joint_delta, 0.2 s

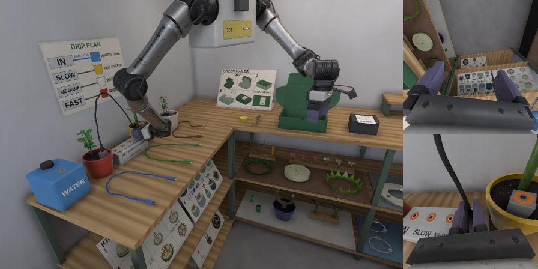R joints -20 49 -88 87 46 -88 41, -281 -403 87, -84 -50 -20, -51 86 0, 11. L joints 43 9 -64 86 42 -98 62, 478 -10 222, 0 0 -100, 0 -100 0, 94. Torso joints 600. Camera 755 -914 551, -66 63 -41, 71 70 -6

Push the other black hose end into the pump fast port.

R500500500500502496503519 L500500500499499501500500
